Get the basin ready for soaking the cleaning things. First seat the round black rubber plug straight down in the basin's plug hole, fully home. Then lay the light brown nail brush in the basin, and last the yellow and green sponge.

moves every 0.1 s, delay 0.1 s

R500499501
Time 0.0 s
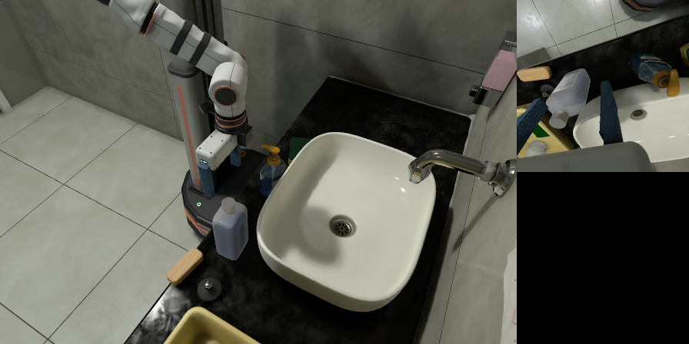C547 R485654395500600500550500587096e435561422

R498498494500502500500e497508503
R496495483500504501495e495520507
R497490472500505499500e500519504
R500486462500505496469e504518503
R501483456498504493500
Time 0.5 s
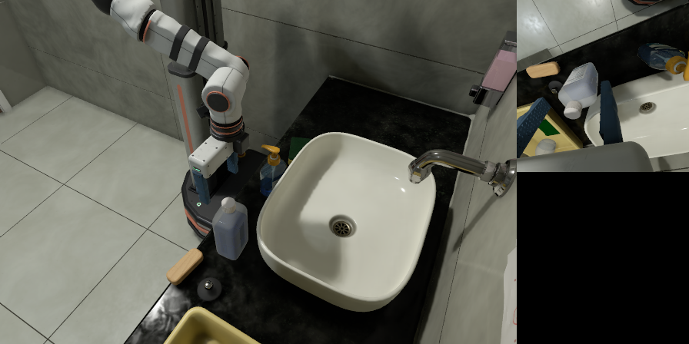C547 R484651385501600500555499583086e434566424

R500483454495503490468
R495488456493503489500
R491495459491503488486
R486500463490503487500
R482501467490503488500
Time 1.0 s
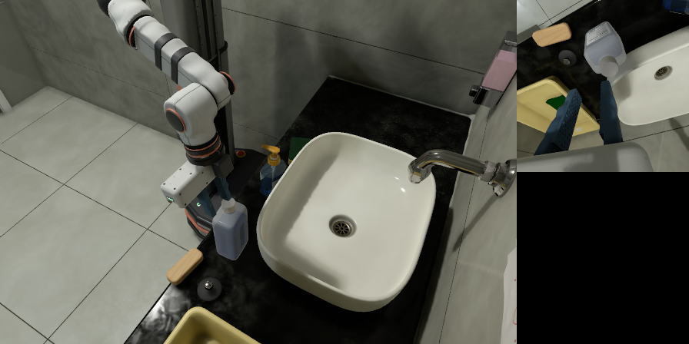C547 R481645361522597490559495581036e437568423

R479497472489503489500
R478491476488504490500
R481487481490504492500
R487488487492503495500
R493492494495502498500
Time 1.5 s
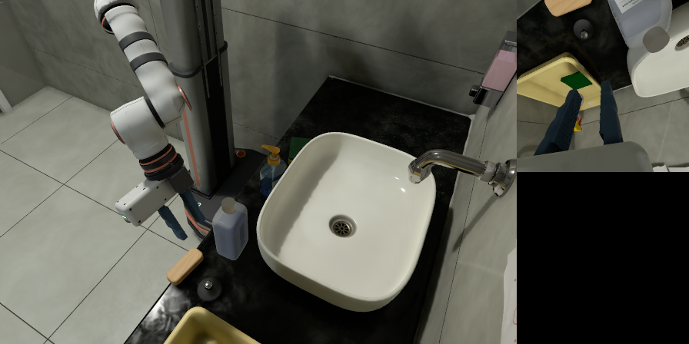C547 R470642347538588471563498578036e437558421

R498496499
R500498502
hold
hold
R500500503e501501500
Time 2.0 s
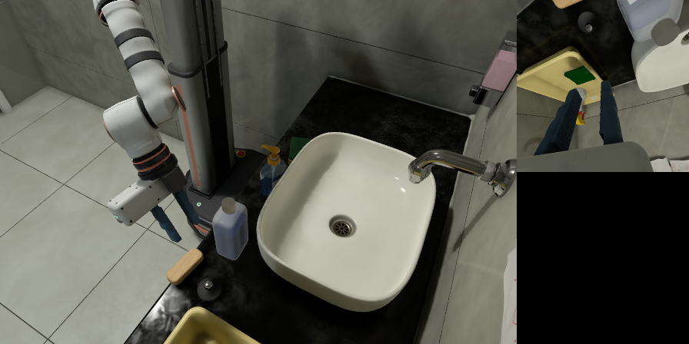C547 R469641345538587468564500577036e439554419

R500505503e501506500
R501511502e499514500
R501517502e498521501
R500523502e494530503
R500527502e490539506
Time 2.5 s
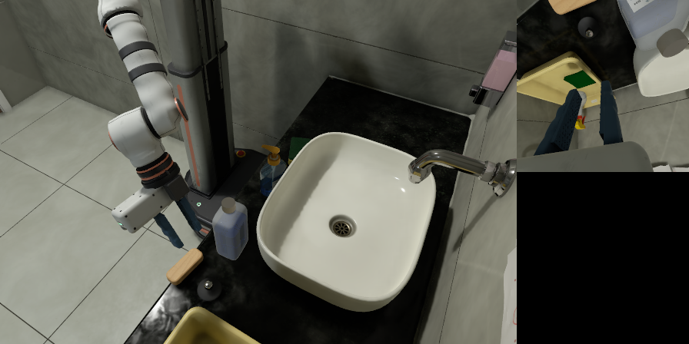C547 R469648345538587468564500577036e439560419

R500525502e493535505
R501520502e499524501
R501520502e499523501
R501520502e499522500
R500520502e500522500
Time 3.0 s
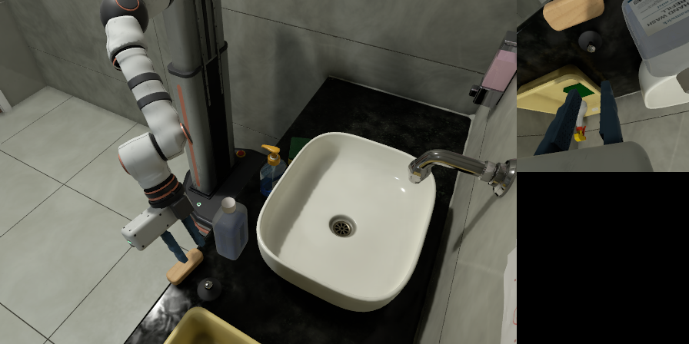C547 R469662346538587468564500577036e437576421

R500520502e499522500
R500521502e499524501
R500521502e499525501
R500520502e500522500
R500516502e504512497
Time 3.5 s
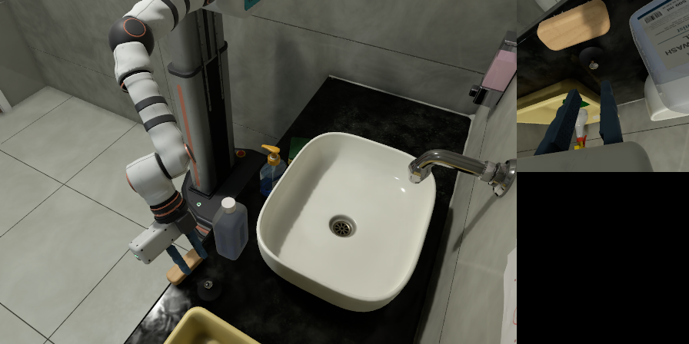C547 R469675346538587468564500577036e437589421

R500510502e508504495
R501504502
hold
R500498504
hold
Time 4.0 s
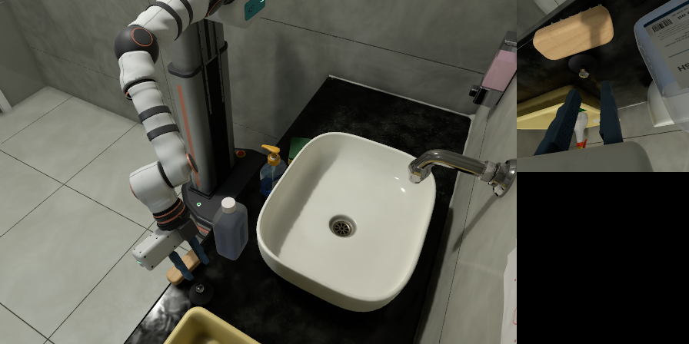C547 R469679345538587468564500577036e439592419

hold
R500500502500501500500
R501505499499504499500
R502510495498507499500
R503513491498510500500
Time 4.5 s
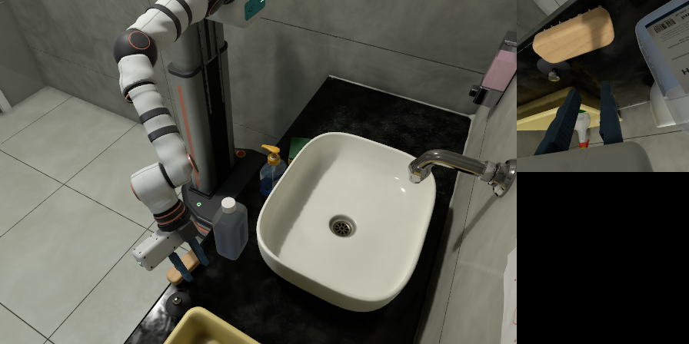C547 R469681344538586466567500574036e438595420

R503514489497513500500
R499510488497516499500
R491503488497518498500
R486499489496518498500
R485498490496516498500
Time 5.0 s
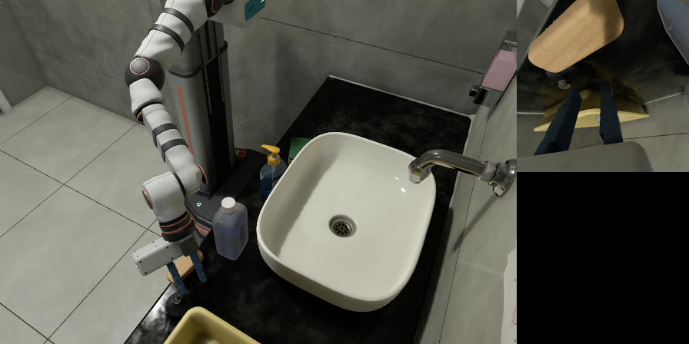C547 R467685337528584453585501553036e437612425

R488503492497511497500
R490508494498507497500
R494511495
R498512496499501500500
R498510496
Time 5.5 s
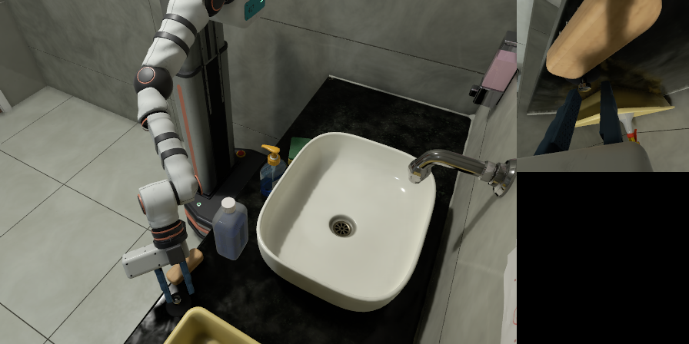C547 R461689333524581446592499539036e441618427

R498507498
R500503500500500500500
hold
hold
R500499502500500500464
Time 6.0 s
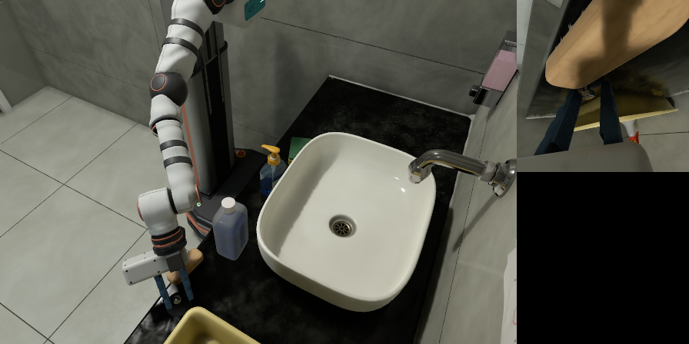C547 R460692331524581446592499539036e449622425

hold
hold
hold
hold
hold
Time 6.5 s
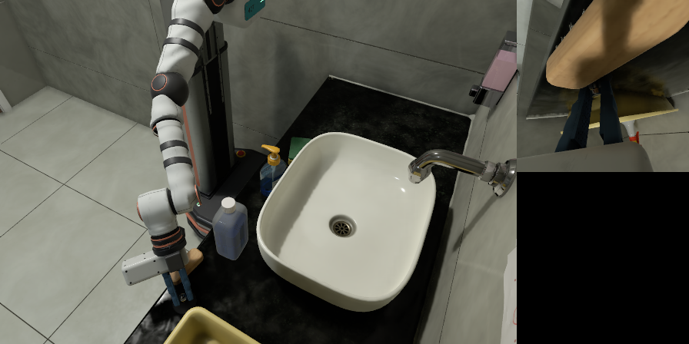C547 R460692331524581446592499539017e449622425

hold
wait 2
R500489502
R502480502
R511476508504497502500
R521475514509494504500
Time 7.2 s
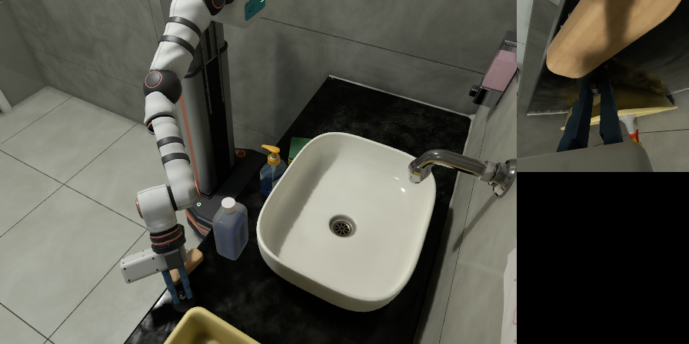C547 R460688331523581446592499539017e444619426

R527473517512493506500
R530470518512492507500
R531465515510493506500
R530460511507494504500
R532459510503495502500
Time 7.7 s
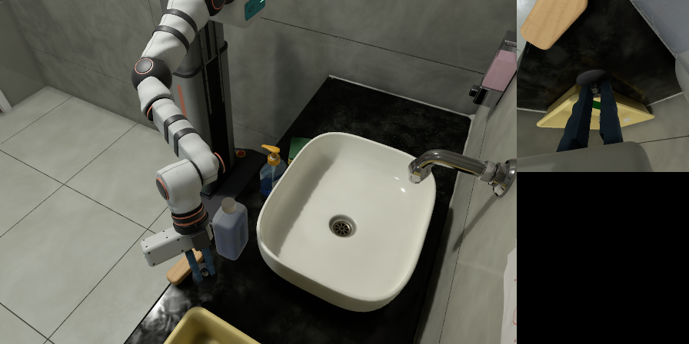C547 R475673338519592465587501549017e443611422

R534462511501497501500
R538468513499498499500
R543475516498499498500
R545484520497500497500
R546493522497500496500
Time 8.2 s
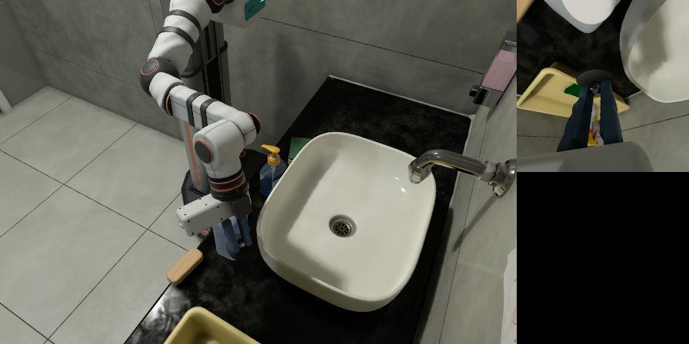C547 R495655344519592467585502553017e448612421

R546503523497500496500
R545510524496500497500
R543515525496500497500
R541518525496500497500
R540520525496501497500
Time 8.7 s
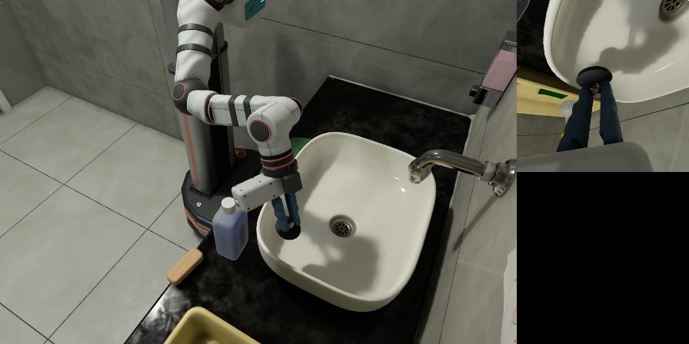C547 R519657356524588460585501553017e463628427

R540521525496501496500
R539521525496501496500
R538520525496501497500
R537519525497501497500
R534518523497501497500
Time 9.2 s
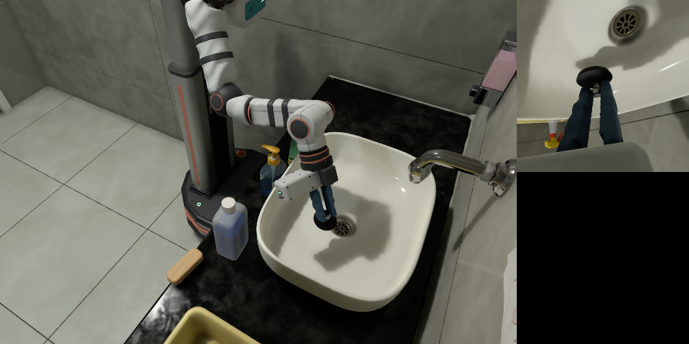C547 R542669369528584453586500551017e482641443

R527514519497500498500
R518510514498500498500
R509505507
hold
R499499501
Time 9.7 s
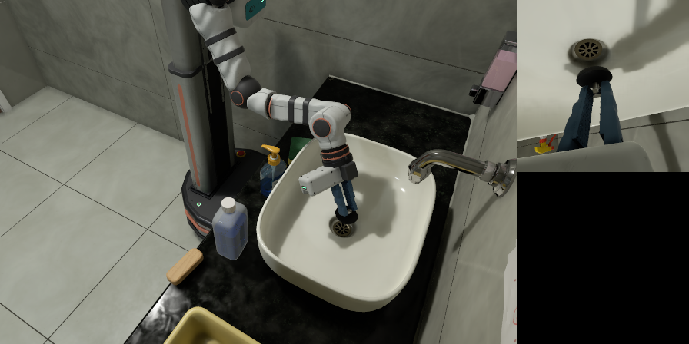C547 R555676378530581450586499550017e492643452

hold
hold
hold
hold
R499498502
hold
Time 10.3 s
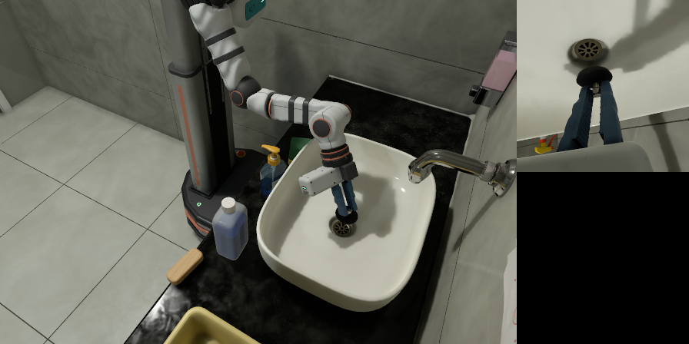C547 R555676378530581450586499550017e491643452

hold
hold
R500508500
R499516500
R499518500
R499518501
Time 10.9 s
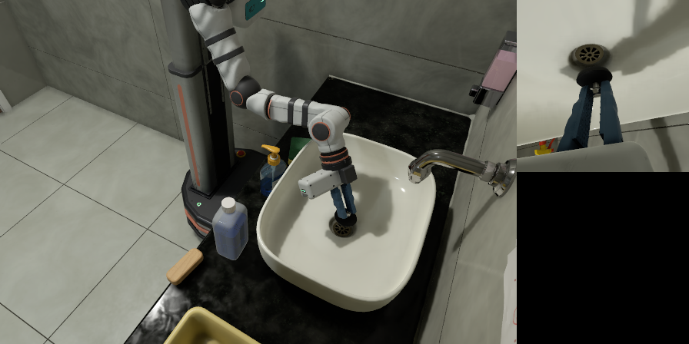C547 R555680377530581450586499550017e491644453

R499516501
R499512501499500500500
R500506501
R500501502
hold
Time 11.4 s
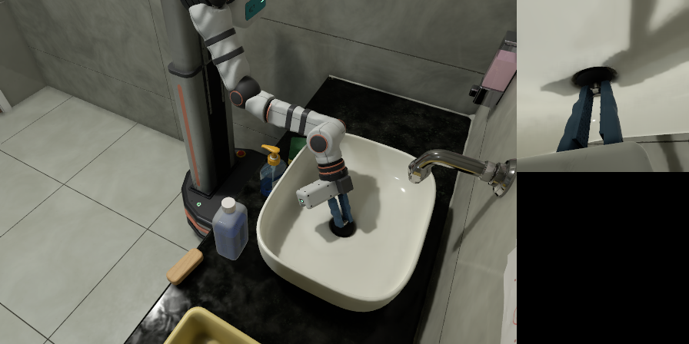C547 R554688377530581449586499550017e491644454

hold
hold
R500501501
R500503500
R500504500
R500504501
